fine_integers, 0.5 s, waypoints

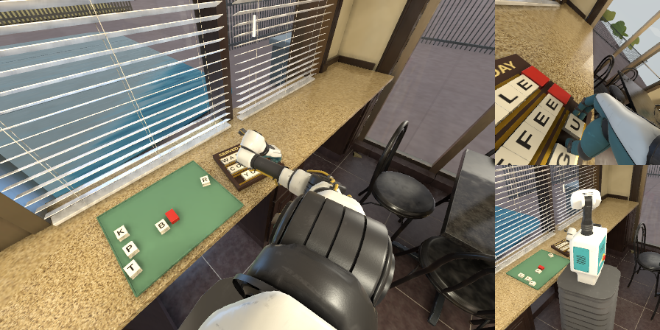R 304 -648 36, -1 -2 -100, -36 -93 2, 43, tips 15 18 124, 24 76 125, 7 75 125, -10 40 66, -21 39 59. Base. Head -56 46. Camera 36 -73 676, 39 -57 -72, -83 -56 0
30379,-64825,3560,30700,-5768,-46,4257,1540,1793,12416,2425,7554,12529,685,7546,12533,-990,4048,6559,-2140,3932,5896,0,0,0,-9776,8004

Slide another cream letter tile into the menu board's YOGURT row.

31456,-63050,6011,30730,-5838,-82,4254,1563,1763,12427,2414,7484,12525,682,7549,12529,-992,4056,6647,-2112,3928,5897,6,-4,0,-9751,7997
